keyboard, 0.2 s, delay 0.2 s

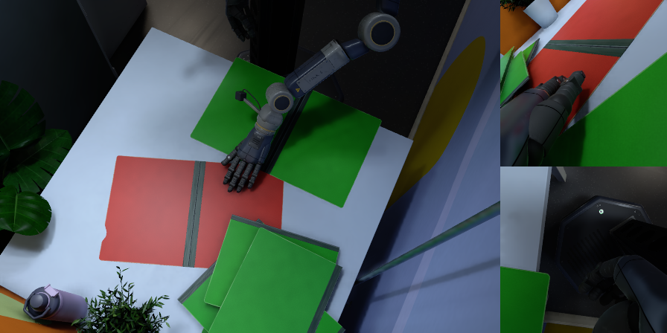R -7 1275 875, 49 53 -70, -31 85 43, 59, tips 15 10 124, 21 84 125, 4 84 125, -12 85 122, -27 86 109. L -11 1369 499, -10 99 -14, 51 17 84, 29, tips 56 -104 75, 27 -142 99, 4 -154 102, -18 -143 99, -40 -123 85. Camera 2089, 0 94 34, 100 0 0

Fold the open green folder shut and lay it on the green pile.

R> x1 L> d13 r22 w16 k2 x4 index 0 -1 -1 ring -1 -2 -1
